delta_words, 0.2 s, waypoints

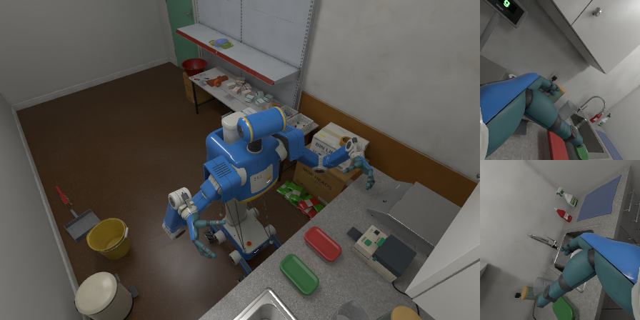R -81 838 416, 96 0 -30, -27 40 -88, 96, tips 15 -12 123, 21 106 124, 4 106 125. L 526 872 722, -70 7 -71, -71 0 71, 96, tips 15 12 123, 21 -106 124, 4 -106 125. Base. Camera 2082, 0 72 69, 100 0 0

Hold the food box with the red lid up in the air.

R left 1 away 1 tipaway 0 L left 1 up 1 away 1 tipaway 0 B455467508
